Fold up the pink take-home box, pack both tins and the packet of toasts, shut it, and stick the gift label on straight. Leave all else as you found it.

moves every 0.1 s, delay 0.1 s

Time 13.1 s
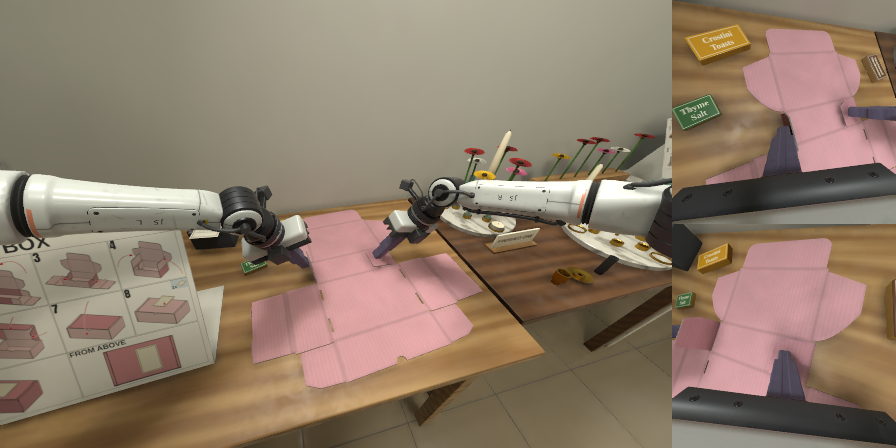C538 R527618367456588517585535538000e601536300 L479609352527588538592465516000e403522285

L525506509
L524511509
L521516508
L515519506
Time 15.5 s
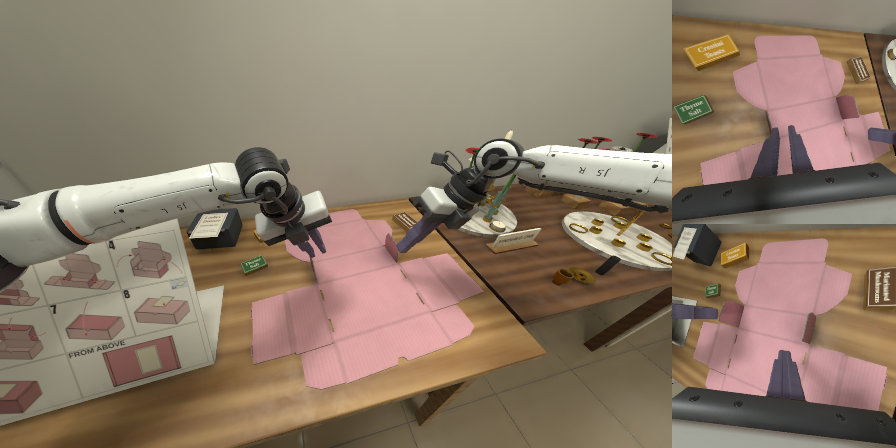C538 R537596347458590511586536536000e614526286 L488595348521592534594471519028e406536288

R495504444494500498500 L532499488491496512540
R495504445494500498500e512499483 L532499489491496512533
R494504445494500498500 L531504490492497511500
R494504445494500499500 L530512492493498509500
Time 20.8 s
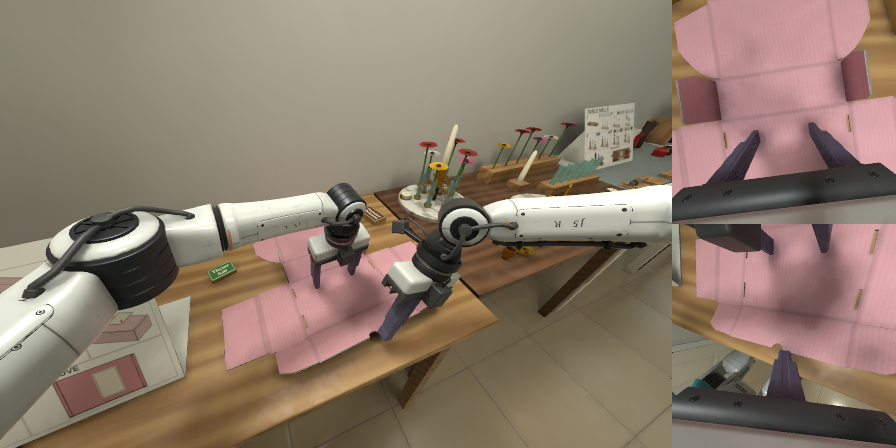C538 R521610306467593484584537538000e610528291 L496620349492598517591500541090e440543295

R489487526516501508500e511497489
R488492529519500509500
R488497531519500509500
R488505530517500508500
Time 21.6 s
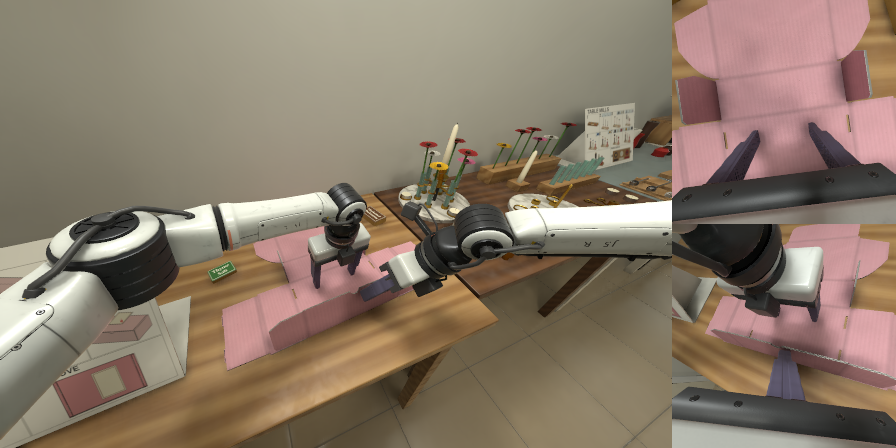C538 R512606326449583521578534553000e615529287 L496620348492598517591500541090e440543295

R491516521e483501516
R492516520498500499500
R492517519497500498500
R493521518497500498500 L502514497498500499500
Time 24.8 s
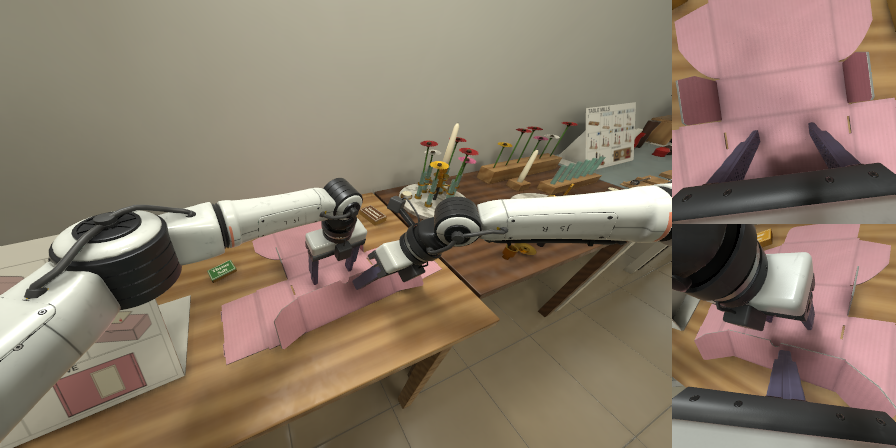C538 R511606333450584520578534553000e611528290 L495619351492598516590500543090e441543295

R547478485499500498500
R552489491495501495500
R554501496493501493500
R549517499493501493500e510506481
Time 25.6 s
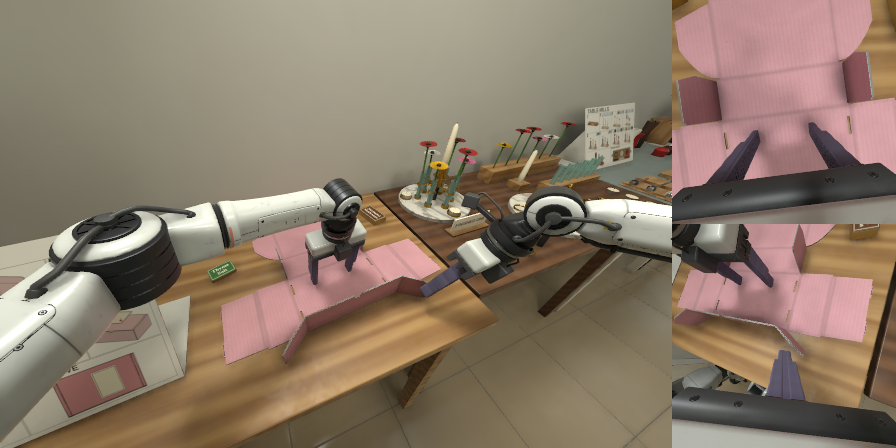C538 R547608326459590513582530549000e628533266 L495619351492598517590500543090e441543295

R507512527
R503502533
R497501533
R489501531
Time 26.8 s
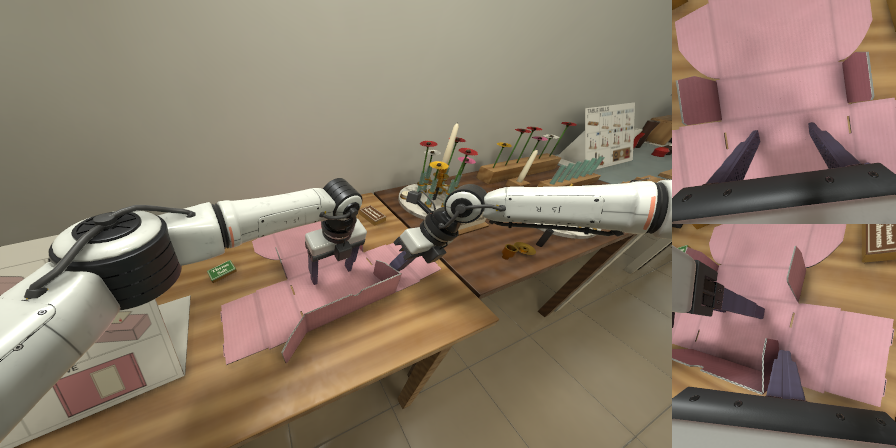C538 R529616346461591513582529549000e610530292 L495619351492598517590500543090e441543295

R486502480
R492501482
R496501486
R498503489
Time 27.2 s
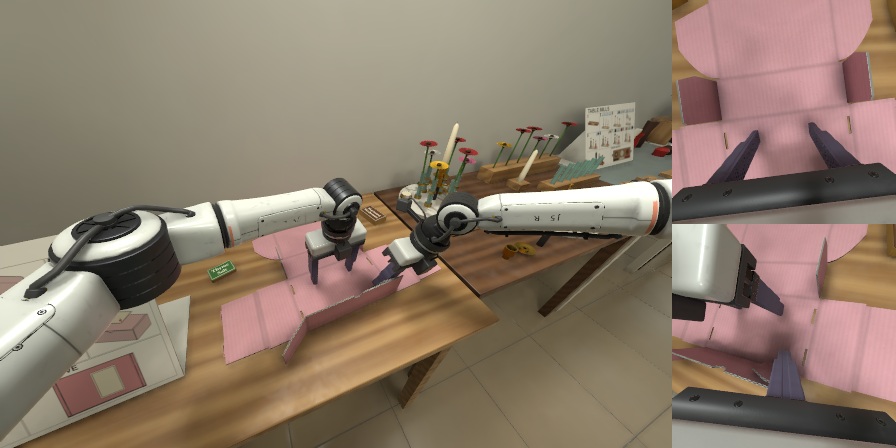C538 R523615339460591513582529549000e609528292 L495619351492598516590500543090e441543295

R500501492 L500513501
R501483500
R501461508 L499512500500501500490
R500450515 L495500497500502500500
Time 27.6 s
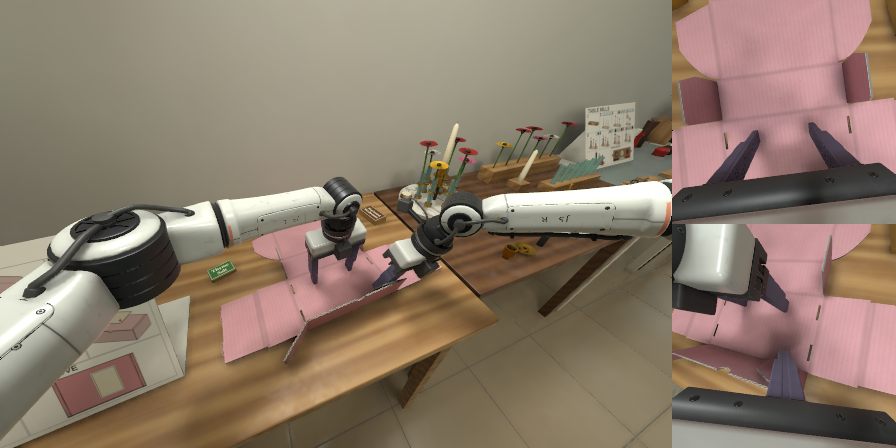C538 R522612336460591513582530548000e610527291 L495619351492598516590500543090e441543295

R498453520501500499500e494480501 L491487493501505500500
R494469533503501496500 L493484494504513500500
R491486547505503493500 L498489496506520500500
R491497555505504492500 L501497497507524500500
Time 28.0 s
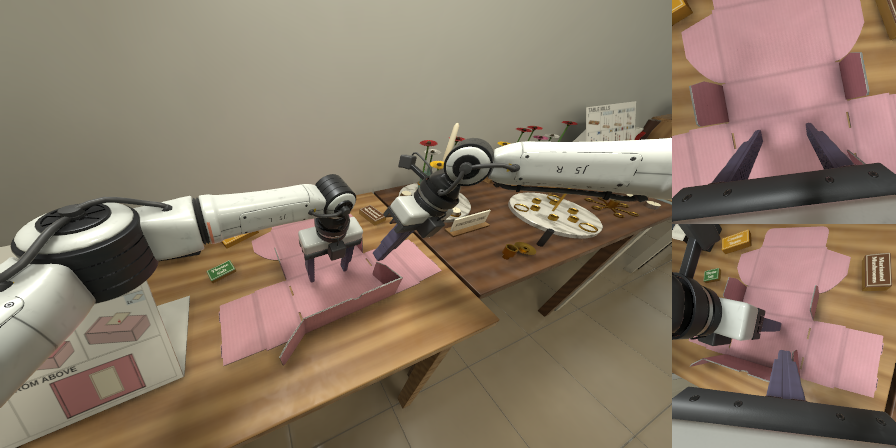C538 R522594346462591515583526548000e607520292 L492615349494598520594499534080e434540295

R491499556506503492500 L501498497508525500500
R491499555506503492500 L502498496508525500500
R490502555506504492500e452499521 L503498495507525501500
R487514550505503494500 L503499496507525501500
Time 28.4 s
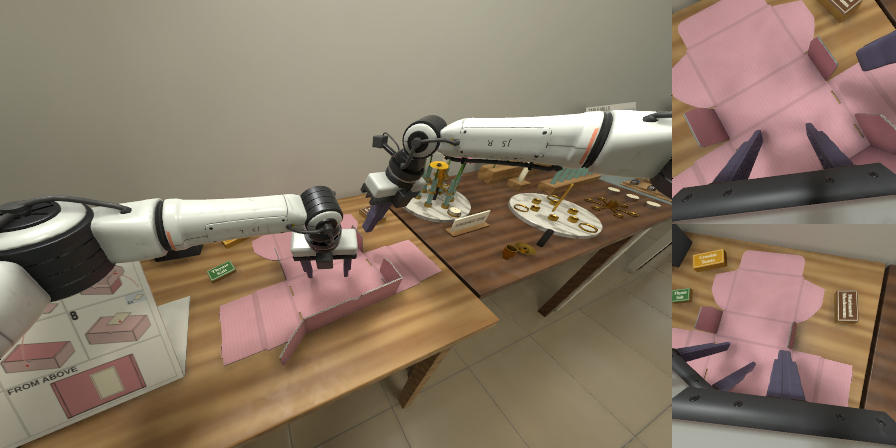C538 R518592369474594523588513546000e589518303 L493614347504595532600497497080e423538294

R483527543 L504499496507524500500
R481537537 L510500492505519500500
R482538531 L515502488504513500500
R489525519 L512502491
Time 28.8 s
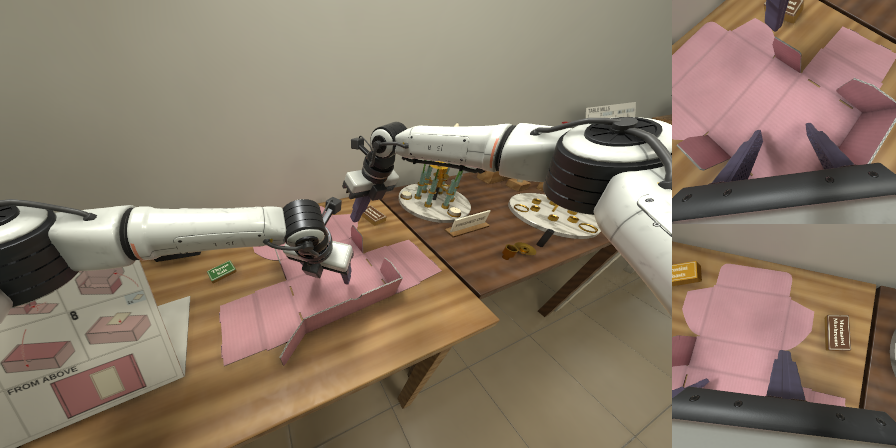C538 R511602388480594526590507544000e568526311 L495613345515591538593500463080e416538292

hold
R501502502
hold
hold
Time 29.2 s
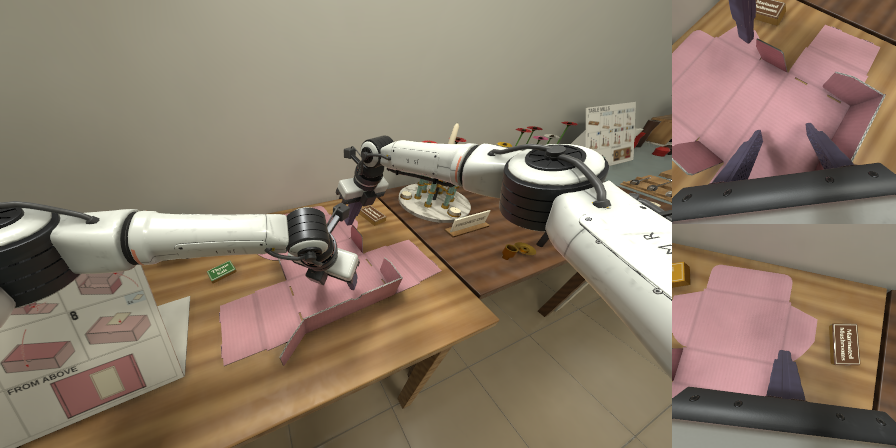C538 R508608393480594527590506544000e561532312 L498614342517590539591501458080e417538292

hold
R501501500 L500500500500501500500
R502501500
hold
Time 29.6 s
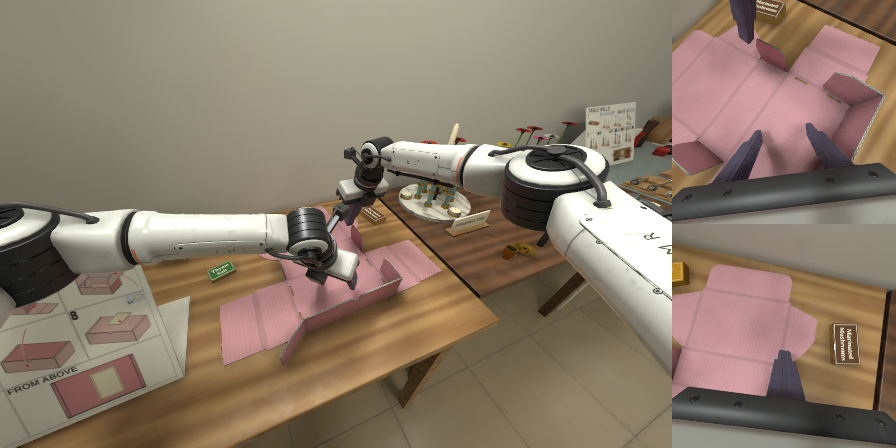C538 R508608393480594528590506544000e561532312 L498614342517591539591501458080e417539292

R500501500
hold
hold
R499504498 L498510498
R498506496500501501500 L497519497499501499500
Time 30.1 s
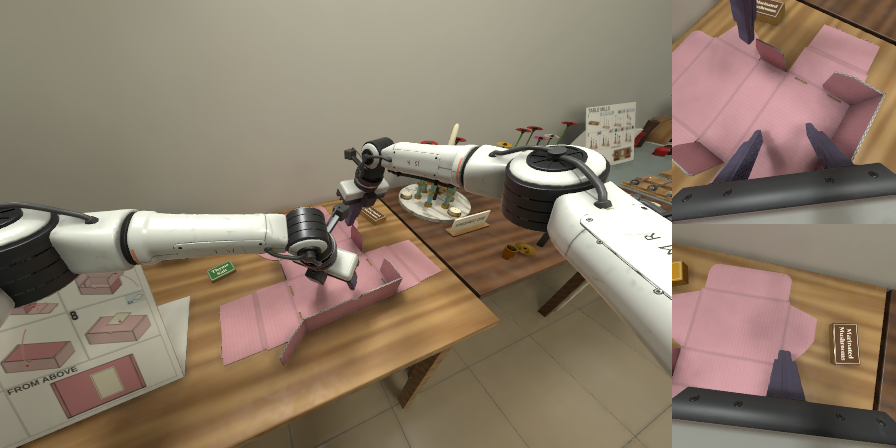C538 R508609393480594528590506544000e562532312 L498614342517590539590501457080e417539292

R499505494 L498520498
R501501493 L499514499
R503500493 L500513499
R504500494500500500500 L500515499
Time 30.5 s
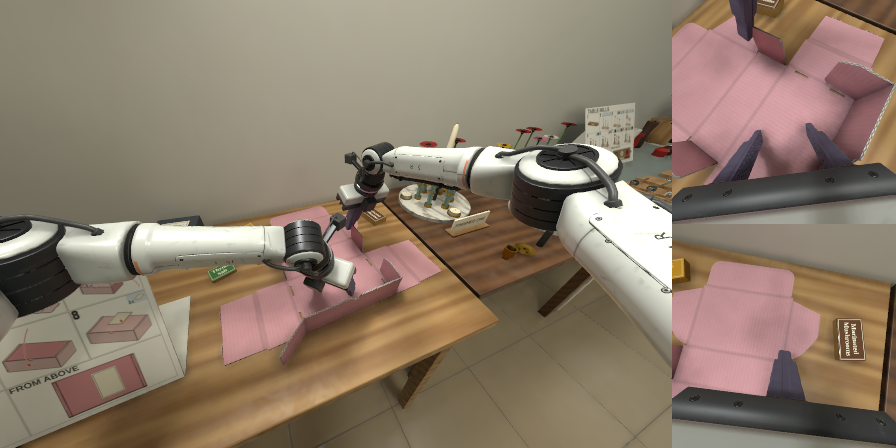C538 R508610390480594528590507543000e564532312 L497619342519590539590500457080e416542292

R504498494
R505497491500500500500 L500516499
R508495488501500501500
R509493486501500501500 L501516499
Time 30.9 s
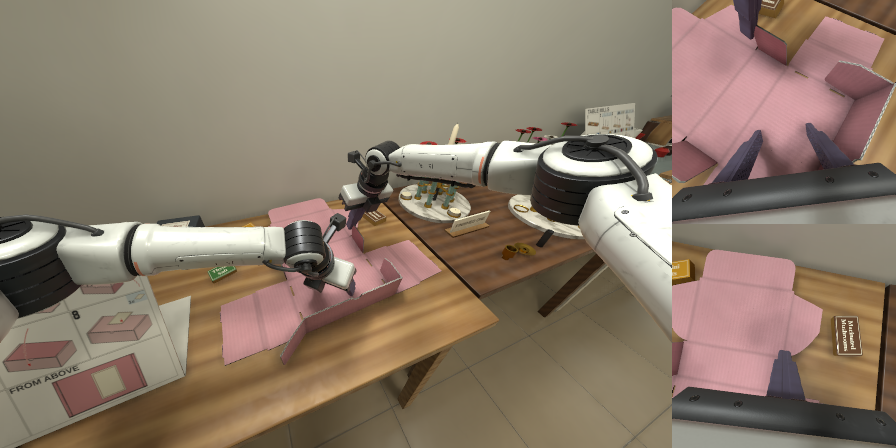C538 R509607388479593531590506543000e570529311 L498619342519590539590500457080e416542292

R510491483501500500500
R511490480501500500500
R512491476501500501500
R513495473501499501500 L499516500
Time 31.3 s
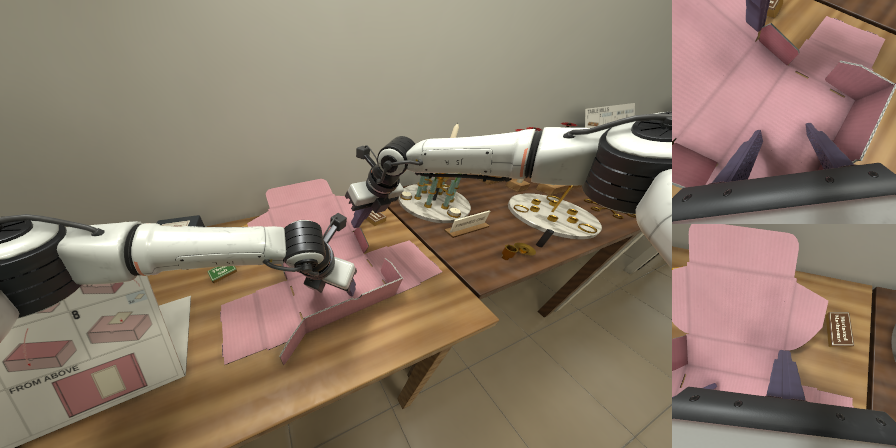C538 R513600381477590536590506543000e580523308 L498619342519590539590500456080e416542292

R514499472502499501500e527486485
R514503473502500501500e524490486
R513508475501500501500e522496487
R512511478500500501500 L500512500
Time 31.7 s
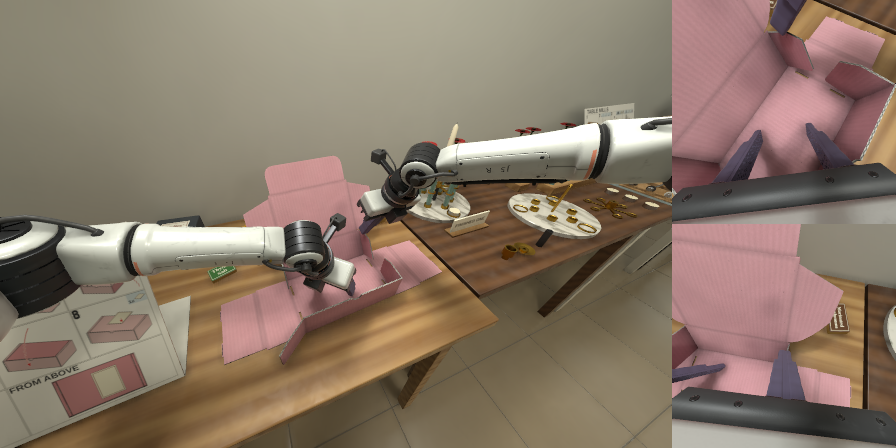C538 R517598370474587542589506544000e592517302 L497619342519590539590500456080e416542292

R510513483500500500500 L500491500
R508513488500500500500e505501497 L499468500498498500460e499478500
R505512492e503502499 L496452499500490500500
Re501504501 L491455495501479500500
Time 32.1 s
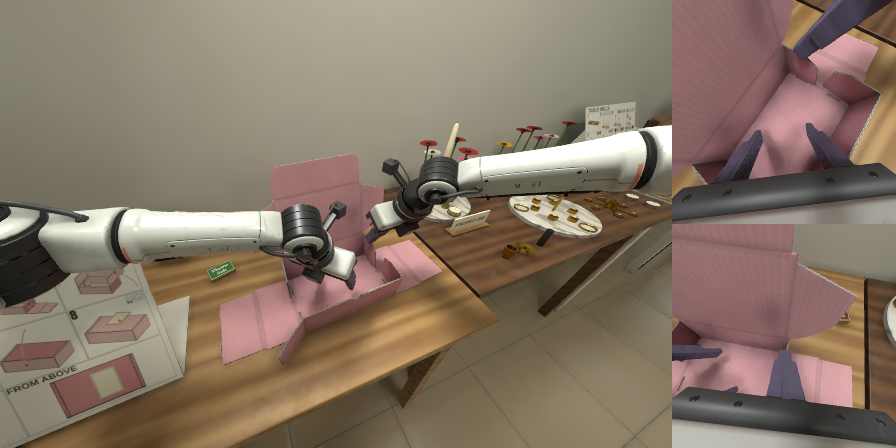C538 R520599363472586544589506545000e599516297 L497610342518591538591500459080e415538292

L485467492502467500500
L479477490502458501500
L476483487502454501500
L473488485502457501500
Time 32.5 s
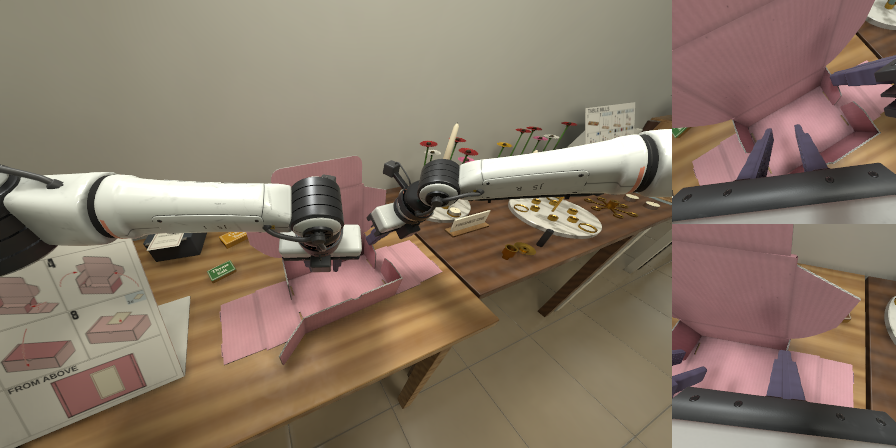C538 R521600363472586543589507545000e600517296 L490596337495589544599500510040e419528292

L463496482502474501500
L456507483501491500500
L462526497
L476542513499500500482e485519497
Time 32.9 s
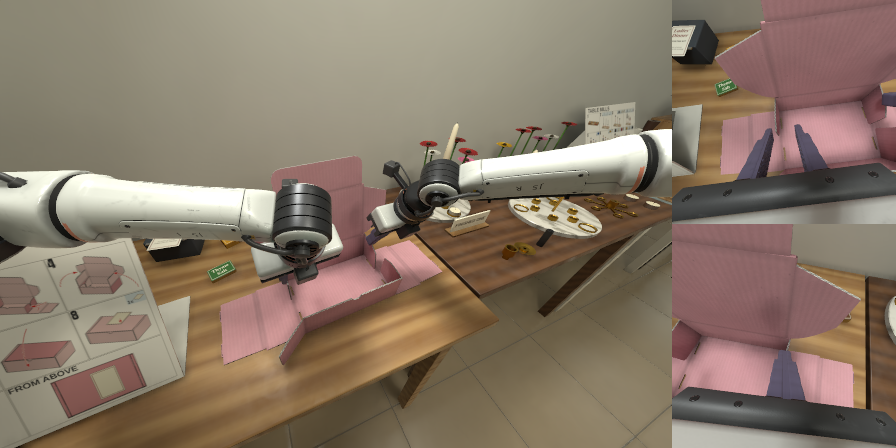C538 R521600363472586543589507545000e600517296 L473596331481588543591499541040e415526291

L489543519
L495535518500500501469
L497524512
L498513507500500500492
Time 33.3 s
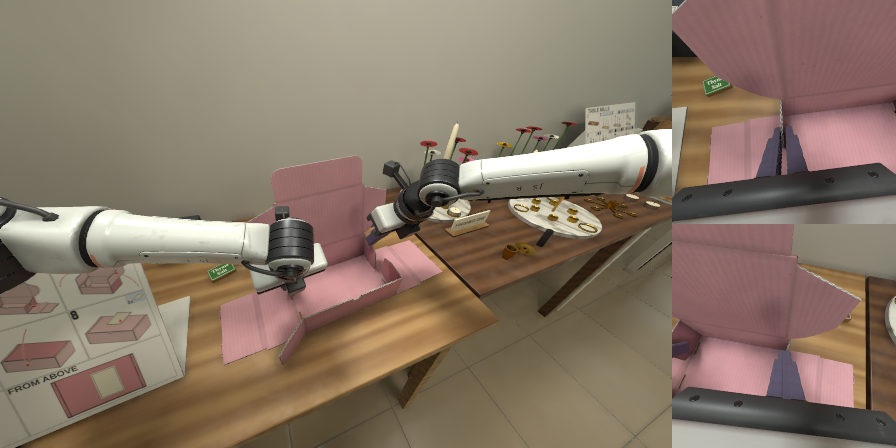C538 R520600363472586543589507545000e600517296 L469613338480588543591500542007e411534290

hold
hold
L499504501
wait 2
R502496498 L499505501502500501500
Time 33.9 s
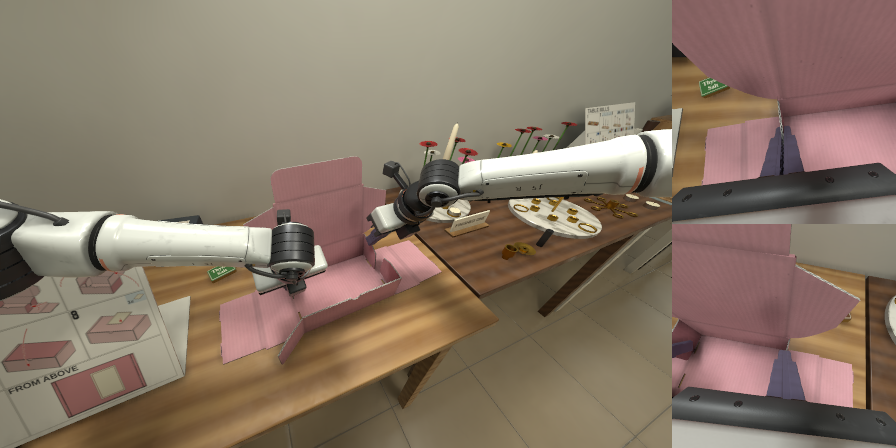C538 R520600363472586543589507545000e599517297 L469614339480588543591500541002e412536291

R508487497499501498500 L499506500505500502500
R530483502495501496500
R553489506490501493500
R564492509488502491500
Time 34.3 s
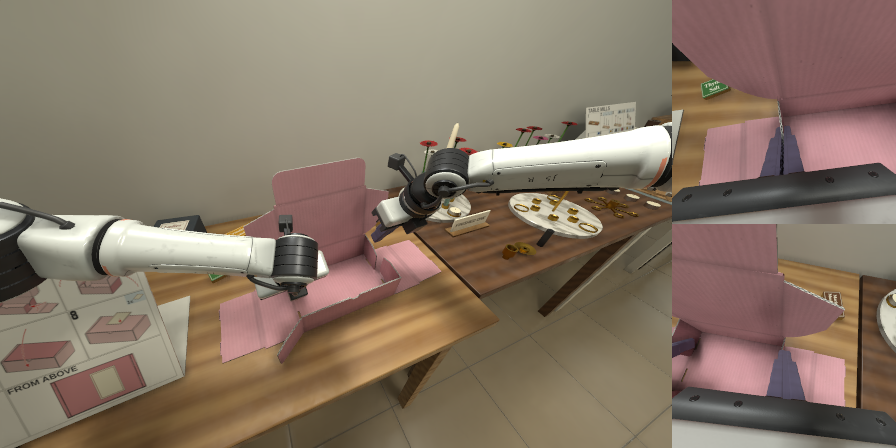C538 R527596362475588540590505544000e603515294 L469614339478585548591500541002e413536291

R564496509488502491500e508499493
R560507511490502492500
R555522514492501494500
R545538517
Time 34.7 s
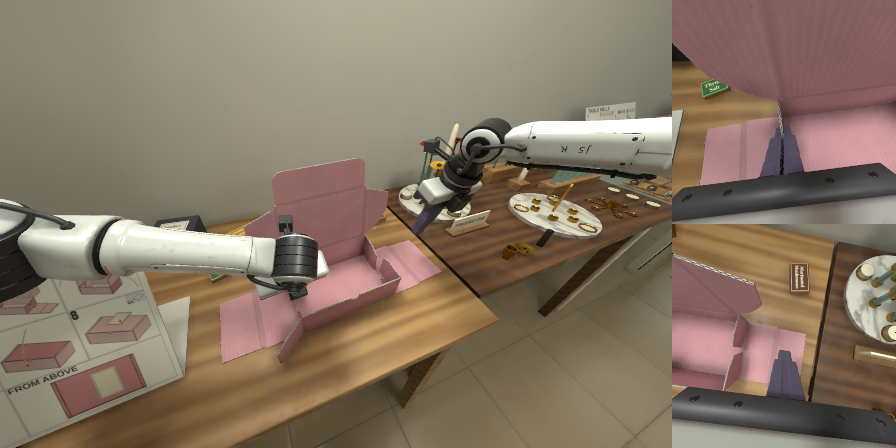C538 R554594366487596526591502541000e607516290 L468614339478585548591500541002e413536291

R533547517499500498500
R517544510
R504535504e499519505
R498525500
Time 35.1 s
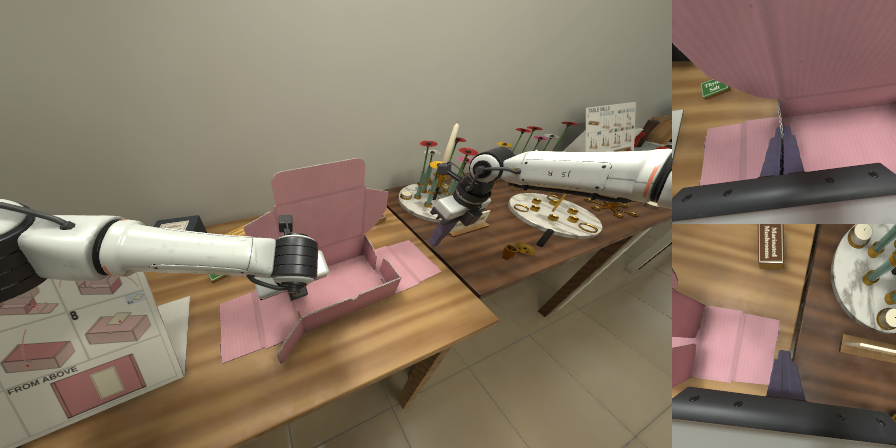C538 R568612371490597521591501541000e607525292 L468614338478585548591500541002e412536291

R497518499
R493510498
R490504497
R489502496
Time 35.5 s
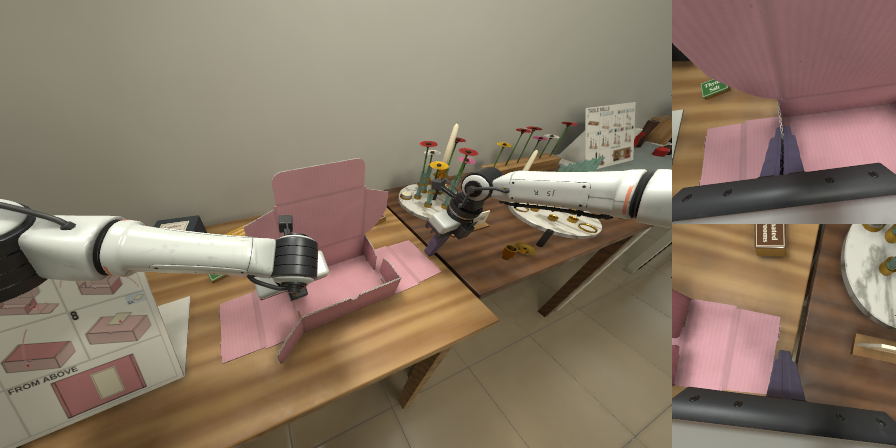C538 R567620371490597522591500540000e607530294 L468614339478585548591500541002e413536291

R490501496
R492501497
R493500498
R494499498
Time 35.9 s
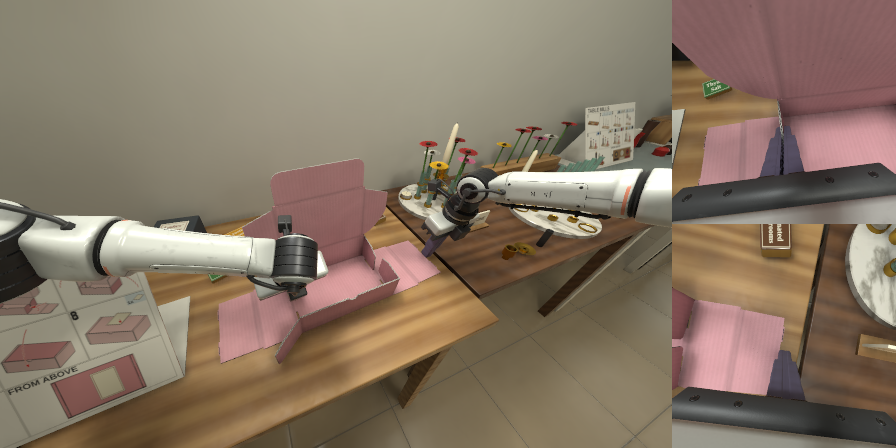C538 R565620370491597522592499540000e606529294 L468614339477585548591500542002e412536291

R494497499
R494493499
R494490499
R492487499499499504500
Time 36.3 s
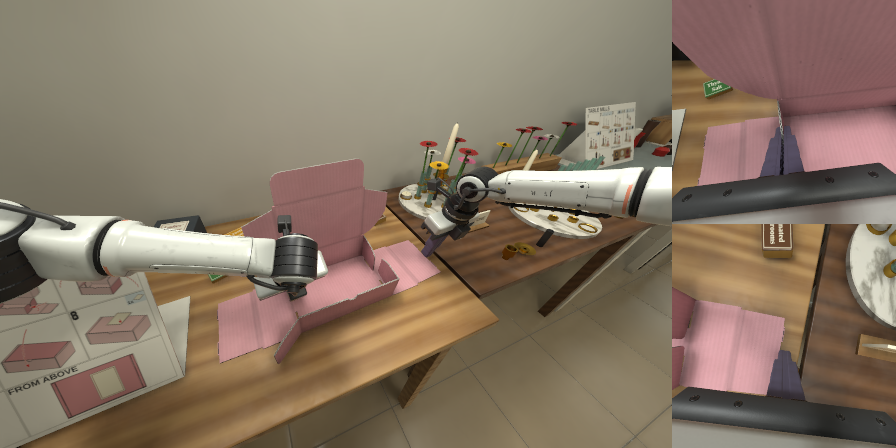C538 R565619369492597522592499540000e606528294 L467614339477585548590500543002e412536291

R491484498497498507500
R488483497495497512500
R485484495493496516500
R481487493492496518500
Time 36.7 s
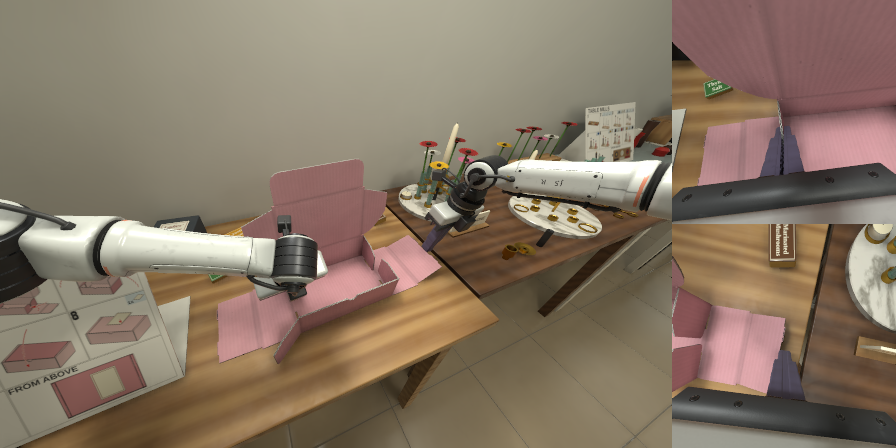C538 R563613369483597518590508542000e608528292 L467614339477585548590500543002e412536291

R476492491492495518500
R471498489493495516500
R468506488494496513500
R473519489496497509500
